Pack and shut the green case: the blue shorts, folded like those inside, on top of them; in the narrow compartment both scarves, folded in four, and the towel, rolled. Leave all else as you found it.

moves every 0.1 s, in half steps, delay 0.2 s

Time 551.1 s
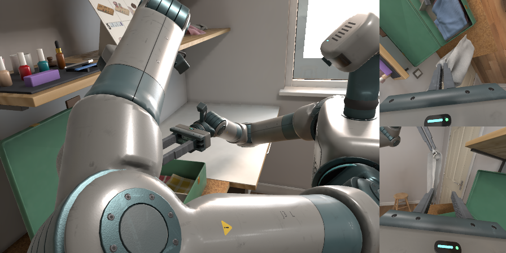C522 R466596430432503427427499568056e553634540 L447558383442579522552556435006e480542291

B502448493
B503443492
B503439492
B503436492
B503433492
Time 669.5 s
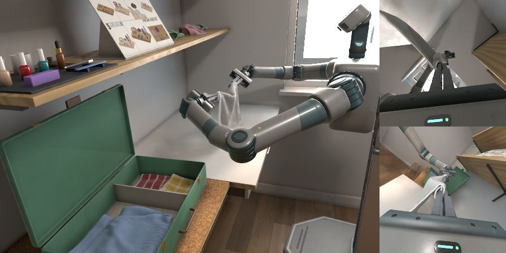C522 R549610653449510415427443537003e669610715 L524610611551511585433443548004e537619485

hold
hold
hold
hold
hold
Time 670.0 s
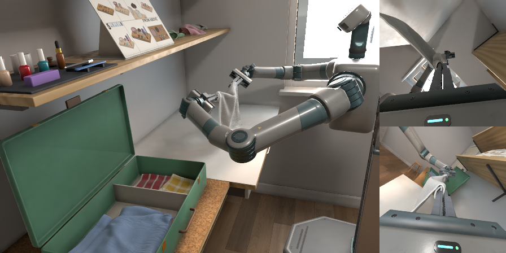C522 R549610653449510415427443537003e669610715 L524610611551511585433443548004e537619485

hold
hold
hold
hold
hold
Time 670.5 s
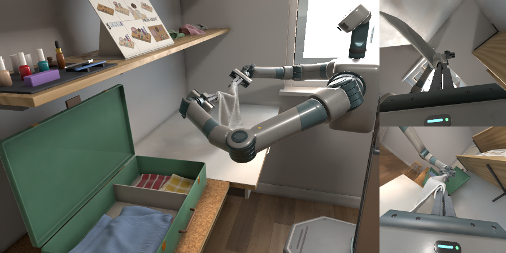C522 R549610653449510415427443537003e669610715 L524610611551511585433443548004e537619485

hold
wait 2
R503498500
R504498502 L500498497
L499496496
R505496503500500497500
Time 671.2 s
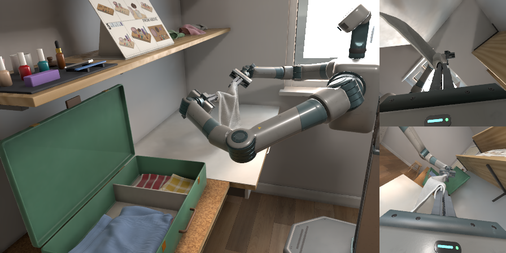C522 R549610653449510415427443537003e669610715 L524610611551511585433443548004e537619485

L500496494500500497500
R504496502
R504498502 L500498494
L500498497
hold
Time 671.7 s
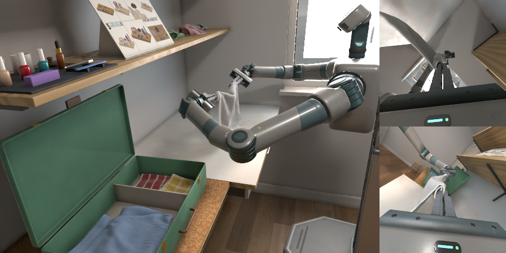C522 R550610654449511415426443537003e669609715 L524609611551511585433443548004e537619484

hold
hold
hold
hold
hold
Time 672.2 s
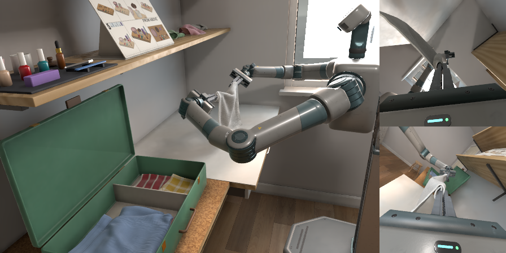C522 R550610654449511415426443537003e670609715 L523609610551510585433443548004e537619484

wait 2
R503498500 L502498496
L500498494
R504498502
R504496502498502501500 L500500494
R504496502 L499500496500500500500
hold
R503498500500500500500
hold
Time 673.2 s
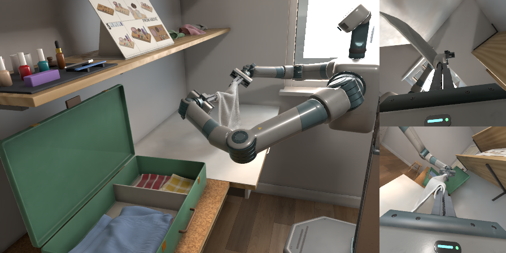C522 R550609655448510415427443538003e670610715 L523610610551510585433443548004e537619484

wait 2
R502498499497500497500 L503496497497500497500
R502498499495500494500 L502496499496500493500
R500496500491502487500 L502496499491498487500
R501496502489502481500 L500496500489498481500e500512513
R500496503485504476500 L500496500486496475500
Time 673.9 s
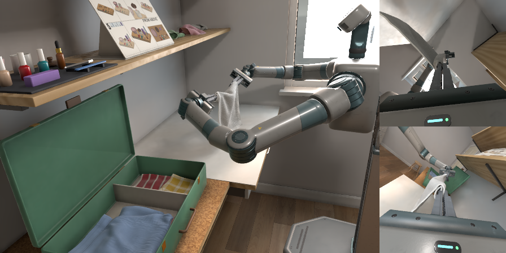C522 R550610655449510415426444538003e670610715 L523610609552511585432444548004e537619484

R500496503482504473500 L498496501484496472500
R498498501480504470500 L497496500484496469500
R498498501478502469500 L497496500483496467500
R498496501478502469500e489484499 L497496500483498467500e500508516
R498496501478502469500 L497496500481498469500
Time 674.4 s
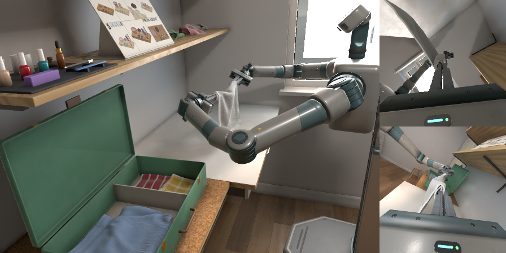C522 R550609656448510415420460544003e670608715 L522609610551510585424460551004e537619485

R498496501481504469500 L498498501480498467500
R500498503481504469500 L498498501480496467500
R500496503481504469500 L500498500481496466500e499506511
R498496501478504469500 L499496498483496467500e500512513
R497498503478504469500 L497496500483496467500
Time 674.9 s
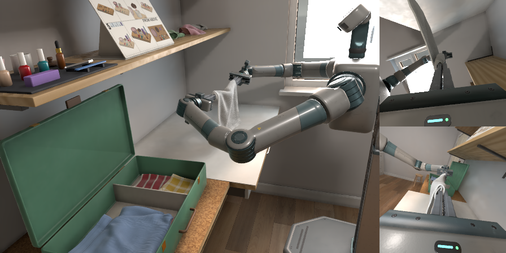C522 R549609656449509415414485550003e669605716 L521609610552509585417485553004e537620486

R497498503478504469500 L498498501481496469500
R498496501478502469500 L498498501480498467500
R498496501480502467500 L498496501480498467500e498500513
R498498501481502469500 L498496501481498466500e500510516
R498498501481504469500 L498498501483496467500
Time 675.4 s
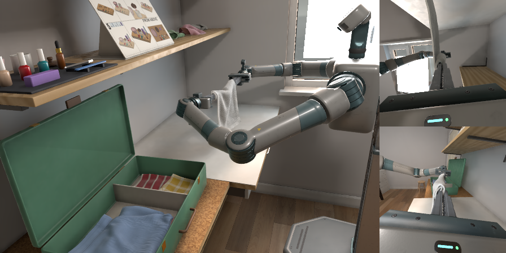C522 R548609657449508415415511552003e669604716 L521609610552508585415510551003e537620487

R498498501480504470500 L498498501483496467500
R498496501478504469500 L497498500483496467500
R498496501478504469500 L497496500481496469500e499502511
R498498501480502467500 L497498500480496467500
R498500501481502469500 L498498501480498467500e500508516
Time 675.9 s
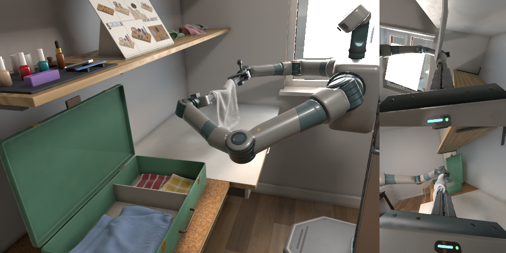C522 R548609657449507415421535550003e668602716 L520609611552507585419535546003e537621488

R498500501481502469500 L498498501480498467500
R498500501481504469500 L498500501481498469500
R498498501480504467500 L498500501481498469500
R498498501480504467500e489484499 L500500500481498469500
R498500501480502467500 L500500500480496467500e499506511
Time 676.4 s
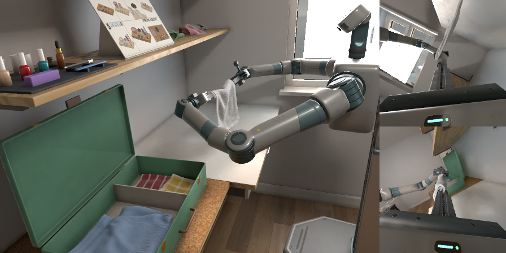C522 R547609658449507414432558545003e667600716 L519609611552507585428558539003e537622489

R498500501481502469500 L497500500480496467500
R498502501481502469500 L498502501480496467500
R498502501481502469500 L498500501480498467500
R498502501480502467500 L498502501481498469500
R498502501480504467500 L498502501481498469500e497502515
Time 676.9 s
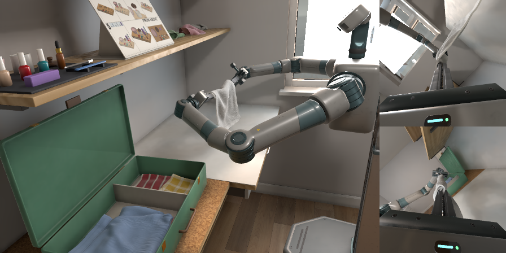C522 R546609658449507415448577538003e666597716 L518609612551507585442577528003e537622489

R498502501480504467500 L498502501481498469500
R498502501480504467500 L498502501480498467500e500508516
R500502503481502469500 L498502501480498467500
R500504500481502469500 L498504501480496467500
R498502501481502469500 L498504501480496467500
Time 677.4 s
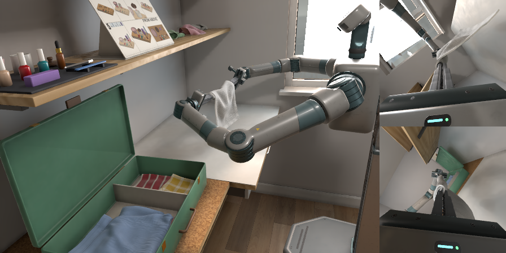C522 R545610659448507415467591527003e665595716 L517610612552507585460590517003e537622490

R498502501480502467500 L498504501481496469500
R498504501481502469500e486486496 L500502500481498469500e500508516
R500504500482502470500 L500502500482498470500
R500504500485502473500 L501504502482498473500
R500500500486502478500 L498502501486498478500
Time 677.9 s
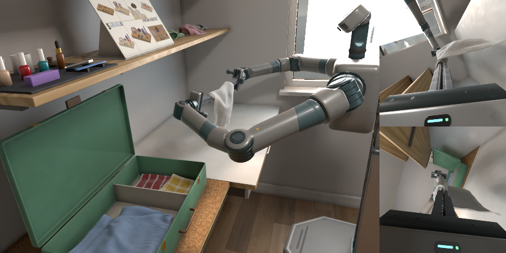C522 R545611660449507414488598515003e664594716 L517611613551507585481598504003e537622491

R500500500490502482500 L500500500490498485500
L500498500494500490500
hold
hold
hold
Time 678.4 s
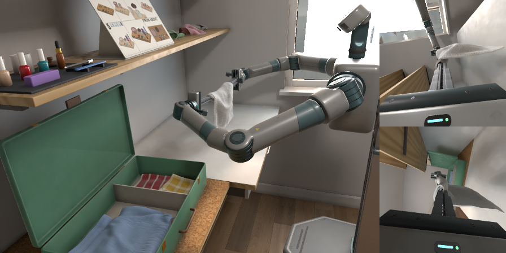C522 R544612660448507415503600507003e663591716 L516612613552507585495600495003e537622492

hold
hold
hold
hold
hold
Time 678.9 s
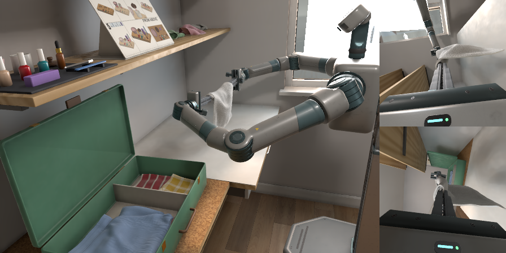C522 R544612660448507415504600506003e663591716 L516612613552507585496600494003e537622492

hold
hold
hold
hold
hold
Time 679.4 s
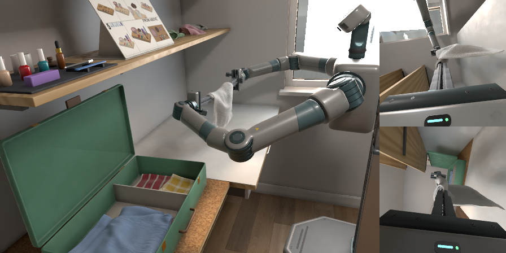C522 R544612660448507415503600506003e663591716 L516612613552507585496600494003e537622492

hold
R502498499497500497500 L502500499497498497500
R500500500493500492500 L500500500496498493500
R496502501491502487500 L497502503491498487500
R493504504489502481500 L494504505489498481500
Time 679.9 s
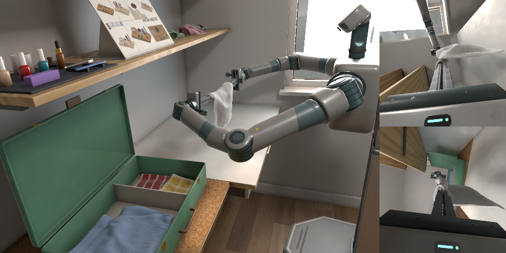C522 R544612660448507415504600506003e663591716 L516612613552507585497600494003e537622492

R490504506486502475500 L490506506484498475500e497500524
R487506509482504470500 L488506508481496472500e498506525
R487506509483504467500 L487506509478496469500
R487508509481504466500 L487508509478496469500
R485506507481504466500 L487508509480496467500
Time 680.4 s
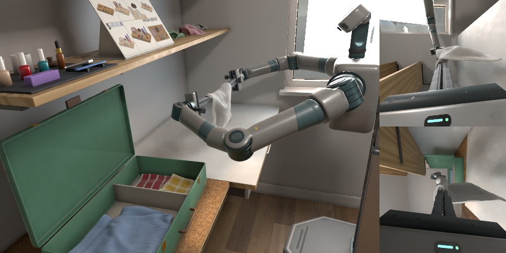C522 R542613661448507415519598497003e661591715 L514613614551508585511598484003e536622494

R487508506481504466500 L487508509480496467500
R485508507481504466500 L485508507478496469500
R487508509481504466500 L487508509478496469500
R487508509481504466500 L487508509478496469500e498502531
R485508507480504467500 L487510509480496467500
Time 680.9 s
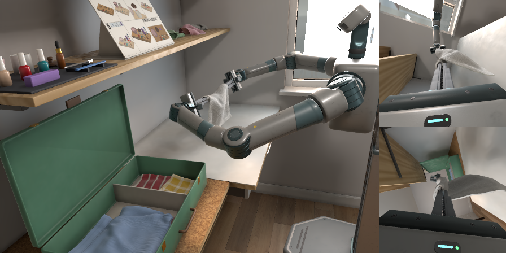C522 R539615663448508415541590484003e658589714 L511615616551508586533590472003e536621497

R485508507480504467500 L485510510480496467500
R484510509480504467500 L484510509480496467500
R485510507483502467500e466494485 L487510509478496469500
R485510507483502467500e464492483 L487510509478496469500
R487510509481504466500 L487510509478496469500e496494532
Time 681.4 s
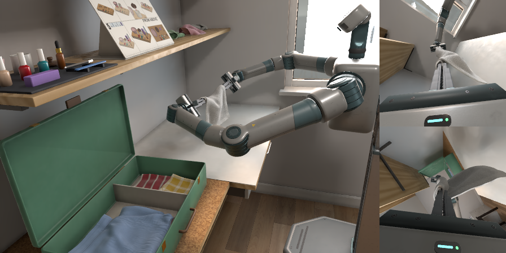C522 R536618665448509415559575472003e653588712 L508618618551509586552576461003e535621501

R485510507481504466500 L485510507478496469500e498502538
R487512509481504466500 L485512507478496469500
R484510509480504467500 L485510510480496467500
R484510509481506466500 L485512510478494469500
R485510507483508467500 L485512510478492469500
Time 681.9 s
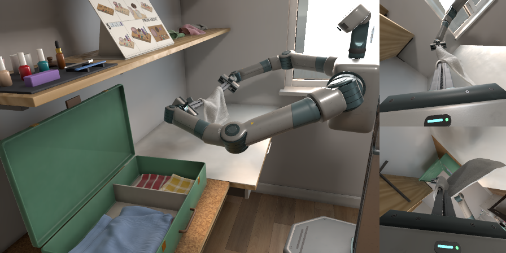C522 R532620667448510415574556462003e648587710 L504620620551511585568556453003e534620506

R484512509483508467500 L485512510478492469500
R484512509483508467500 L485512510478492469500
R484512509483508467500 L484512509478492469500
R484514509481510466500 L484512509477490470500
R484514509484510466500e471496485 L484514509477490470500
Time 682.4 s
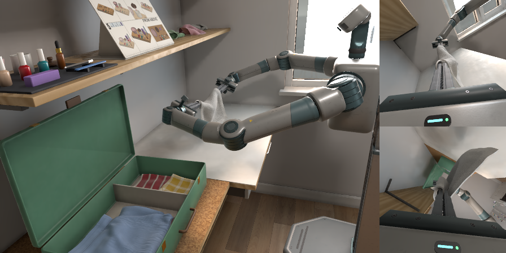C522 R529623669447512416582533453003e644587708 L501623623549512586580533450003e534619510

R484512509483510467500e469498482 L484512509477490470500e500498531
R484512509483508467500 L484514509478490469500e499498535
R482514510481508466500 L484514509478492469500
R484516509483508465500 L484516509478492469500
R484516509484508466500 L485514510478492469500
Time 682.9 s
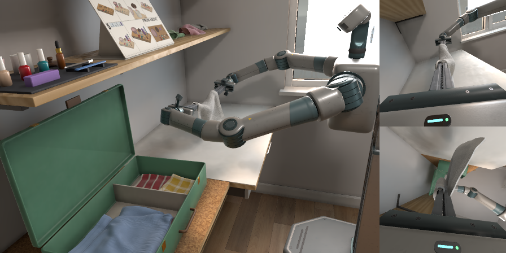C522 R525626671445514418583508445003e641586705 L497626624547515587587508452003e534618513

R484514509484510466500 L485514510477490470500
R484514509483510467500 L485516510478490471500
R484516509483510467500 L484516509478490471500
R484516509483510467500 L484516509478490469500
R484516509481510466500 L484516509478490469500
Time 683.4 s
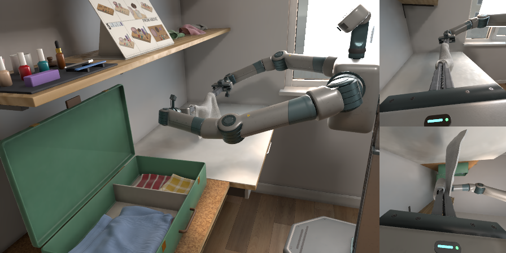C522 R521629673444518419579482441003e636586702 L493630627545518587589482458003e533616518

R485516507483508467500 L485516507478492469500
R485514507484508469500 L485514507479492473500
R487514506487508472500e466530476 L490512506482494476500
R490510503489506478500e472528477 L492510507483494480500e506476556
R493506504491504484500 L498506504487494485500e502480548
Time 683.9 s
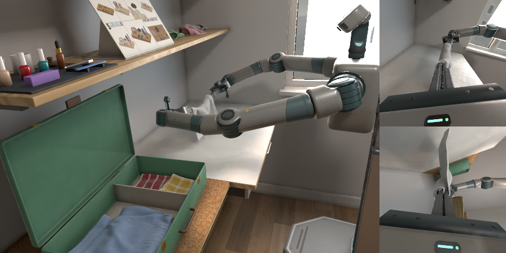C522 R517633675443521420569459440003e631588699 L489633629544521587585459467003e533613526

R498506501494504490500 L501504502492496491500
hold
R503498497
hold
hold
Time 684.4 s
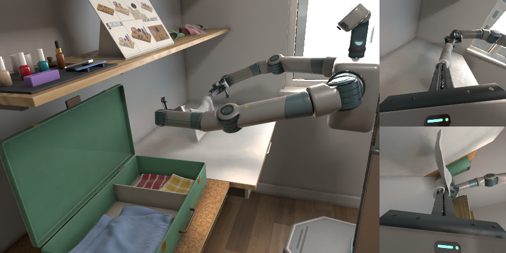C522 R516635676443522421563450441003e628590697 L488635630544523587582450472003e534610532

hold
L506496495
L509496495
L510496494
L509496495
hold
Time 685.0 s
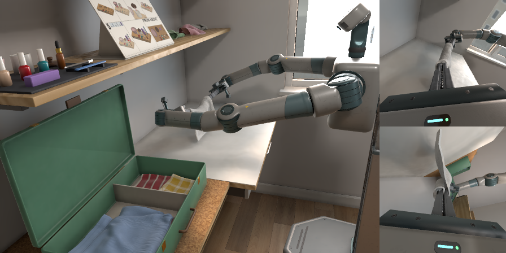C522 R516635676443522421563450441003e629590697 L488635630544523587582450472003e534610531

hold
R504496499
hold
hold
hold
hold
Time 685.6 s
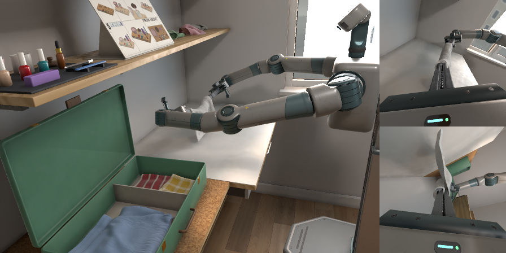C522 R516634676443522421563450441003e629590697 L488635629544523587582450472003e534610530

hold
hold
hold
hold
R507504496500500497500 L509504495499500498500
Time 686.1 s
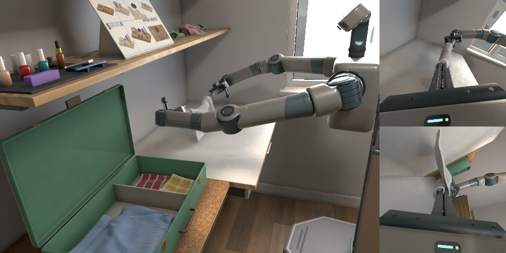C522 R516634676443522421563450441003e629590697 L488635629544523587582450472003e534610530

R512514492500500494500 L515512493497500497500
R519526489501500492500 L519524489493498495500
R524536485502500490500 L525534486490498495500
R531544481504500486500e518508511 L531544481488498495500
R536552480504502483500e523512517 L537550479486498496500e500530448
R543554479504502483500 L543554476485498495500
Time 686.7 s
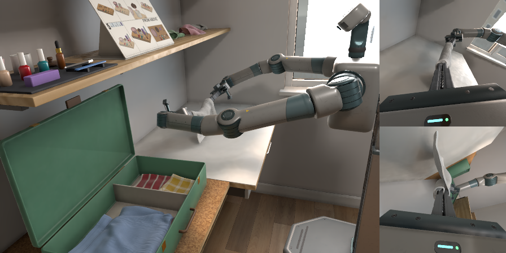C522 R518639674444525421561448440003e630590698 L490639628544525586581447474003e534613526

R544552475503500485500 L546552474485498495500
R549550474503500485500 L549550474485498495500
R549550471503500485500 L549550471485500495500
R551550470504500483500 L551548470486500496500
R551550470504500483500 L553550470486500496500
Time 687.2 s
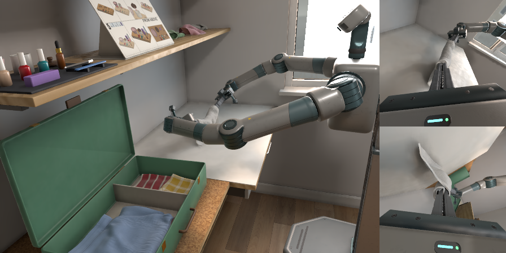C522 R526650670447533422555443439003e636590703 L498650624544532584580443481003e534619513

R552548471504500486500e523510515 L553548470486500496500
R551546470505498488500e527512513 L552548469487502498500
R552546469505498490500e525514513 L551546470487502500500
R551546470506498492500e519506510 L551546470489504502500
R552546469506496492500 L552546469490504503500
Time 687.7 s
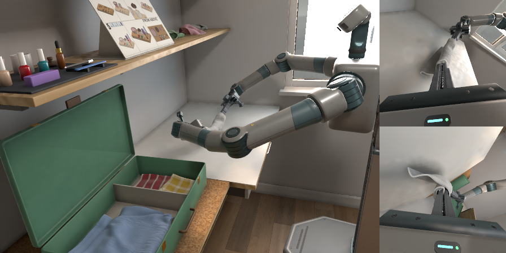C522 R536660664450540423549440437003e642589706 L508660618545539581578439486003e536623502

R553546470508496493500 L552544469490504503500
R554542467508496493500 L552542469491502502500
R554540467508498493500 L554540467491502502500e509504461
R556536467508498493500 L556536467493502504500
R556532467508498493500 L557532465491502505500
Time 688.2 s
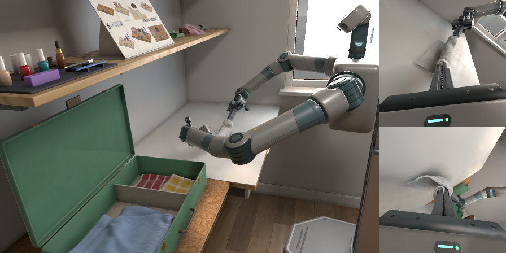C522 R545669658454546424548441435003e647590709 L518669612545545577579440488003e538626494

R558530466508500493500 L559530465491502505500
R558528463506500495500 L558528463493500504500
R555522466506500495500 L556524467494500502500
R551518470 L551520470
R542514475 L540514476496500501500
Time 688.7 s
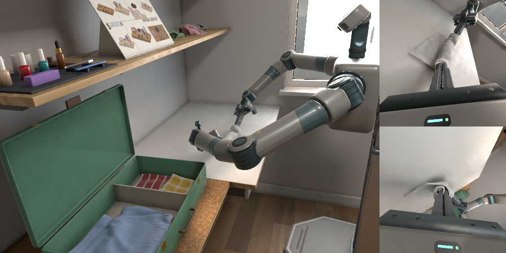C522 R556676652456551426546442433003e652588711 L529676606545551574581442491003e540626484

R531510481503500497500 L531510481
R519506489
L512502492498500501500
R506500498 L505500496
hold
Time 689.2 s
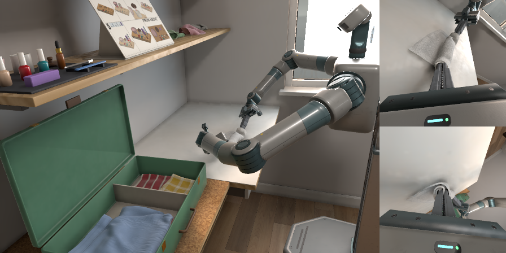C522 R563678648457553427545443432003e656588713 L536678602544552573581442492003e542626478

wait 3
R502498499501500502500
R503500500 L498498501
hold
R501500502
hold
hold
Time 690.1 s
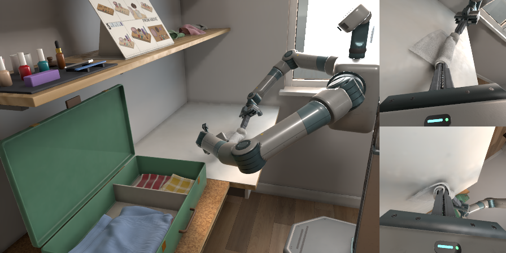C522 R563678648457553427546443431003e656588713 L536678602544552573582443492003e542626477

R502498499
hold
R502498499500500500510
R502498499500500500504
hold
R503498500500500500505
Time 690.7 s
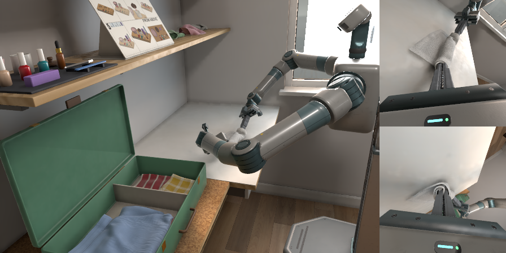C522 R563678648457553427546443431008e656588713 L536678602544552573582443492003e542626477

hold
hold
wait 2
R503498503
R505498506
R508496512 L502500499
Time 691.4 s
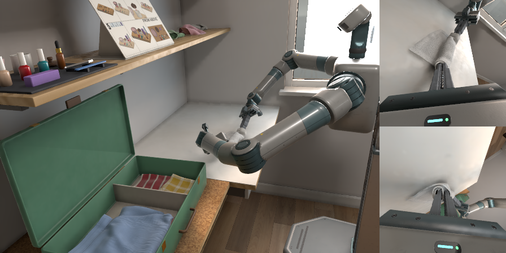C522 R563678648457553427546443432009e656588713 L536678602544552573582443492003e542626478

R511492516
R515490521
R518486524
R519484526e523498509 Le498502507
R516482525e529502509
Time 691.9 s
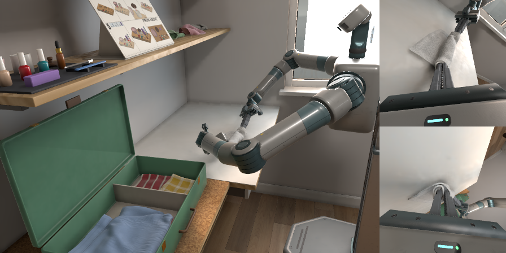C522 R564678650457553427546443431009e658587714 L535678602544552573582443492003e542626477

R515484524
R515484521
R511484516e518504506 Le500502506
R509488511e514504504
R505492506e507508502
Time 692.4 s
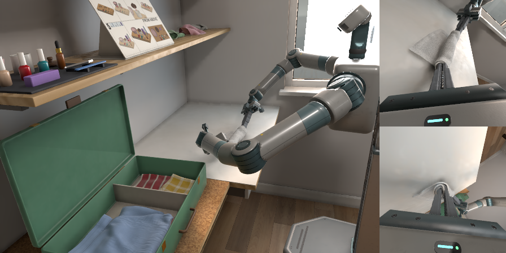C522 R567675655457553427545443431009e663586716 L536678602544552573582443492003e542626477

Re500506500
hold
hold
hold
R503494500505500503500
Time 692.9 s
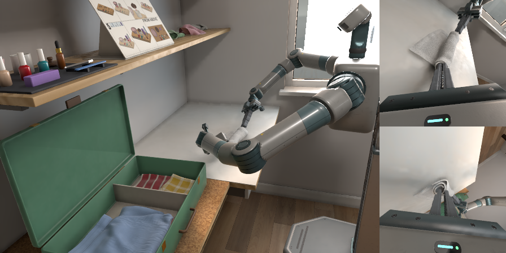C522 R568674657457553427546443432009e665587716 L536678602544552573582443492003e542626477

R506490500508498506504
R507484499516498510500
R508478501522496513507
R508472501528496518500
R510468502531494521504
R508466501535494523500
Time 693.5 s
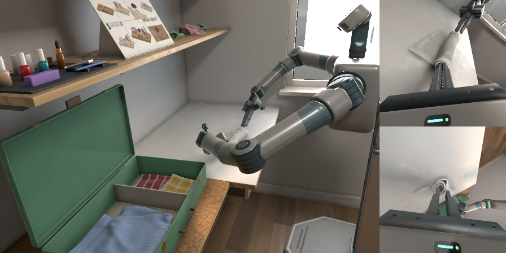C522 R569672657455556430549450428018e667584717 L536678602544552573582443492003e542626477

R508468501535494523505
R507468499535494523500
R506470500535494523504
R503474500535494523500
R503478500534494521500
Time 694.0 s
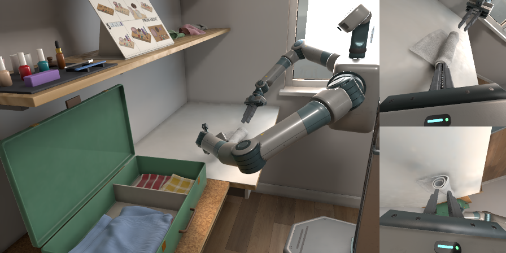C522 R570666657449563442557475422027e671573717 L536678602544552573582443492003e542626477

R500484500526494515500
Re492482494
hold
Re507512505 L500498500
Re508518506
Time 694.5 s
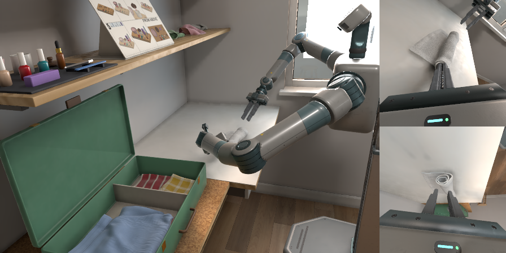C522 R571662657442567453562498421031e670563715 L536678602544552573582443492003e542626478

Re508522506
Re508520506
Re512524508
Re512528508
Re516532510
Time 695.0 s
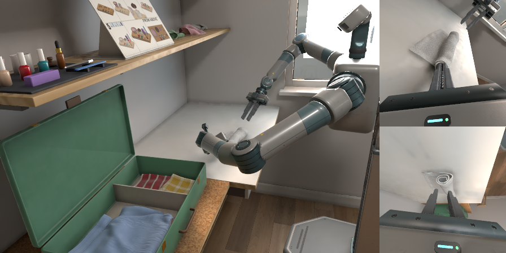C522 R571662657442567454562499422031e671565716 L535678602544552573582443492003e542626478

Re516536510
Re519538510
Re519546510
Re522552510
R502498499e525558510
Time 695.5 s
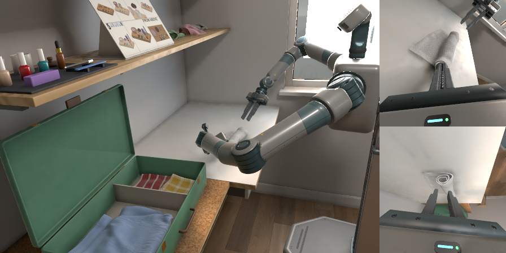C522 R570662657442567453562499422031e675570717 L535678602544552573582443492003e542626478

Re526564509
Re528564508 Le495496504
Re525568508
Re525566505 Le497496505
Re520566502
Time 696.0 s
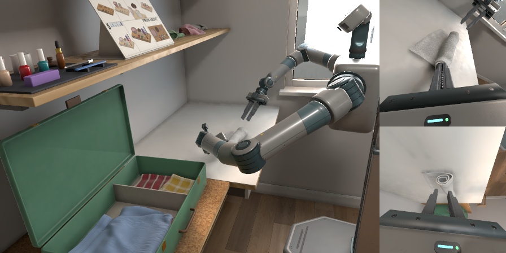C522 R570662657443567453562499422031e680580719 L535678602544552573582443492003e542626478

Re521568500
Re520566499
Re519566497
Re517564496
Re516564494
